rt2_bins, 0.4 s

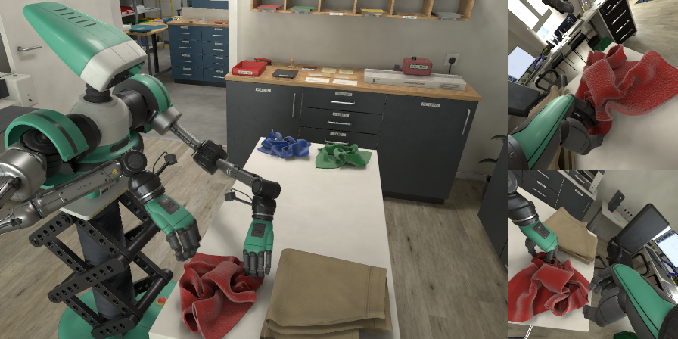R 437 -239 955, 0 0 -100, 98 -17 0, 30, tips 15 24 125, 21 69 125, 4 69 125, -13 70 121, -27 72 109. L 562 -83 797, 5 -1 -100, -8 100 -1, 21, tips 15 -29 125, 21 -65 126, 4 -64 125, -13 -65 121, -27 -67 109. Base. Camera 801 -826 1520, -28 84 -47, 95 32 2

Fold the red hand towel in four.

0 128 128 128 128 128 128 176 128 128 128 128 128 128 128 128 128 128 128 128 128 128 128 128 128 128 128 128 128 241 129 123 128 128 134 128 128 134 128 128 134 128 128 134 128 128 128 128
